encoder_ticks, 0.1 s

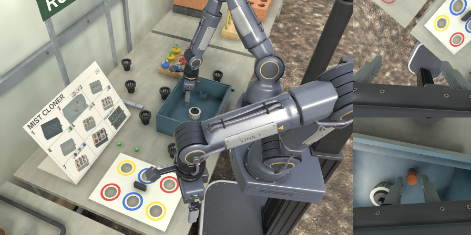R joints 8 37 -12 122 -44 16 25, 374 -283 59, 5 0 -100, -1 -100 0, 34. L joints 4 -4 -19 106 -21 71 4, 320 400 325, 0 0 -100, 35 -94 0, 110. Torso joints 583. Base. Camera 312 792 1025, 7 -69 -72, -99 -13 3
2134,2474,1914,3437,1552,2235,2333,34,2089,2001,1834,3259,1809,2851,2089,110,583,0,0,2048

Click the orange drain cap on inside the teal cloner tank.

2165,2466,1965,3412,1576,2311,2309,34,2089,2001,1834,3259,1809,2851,2089,110,583,0,0,2048
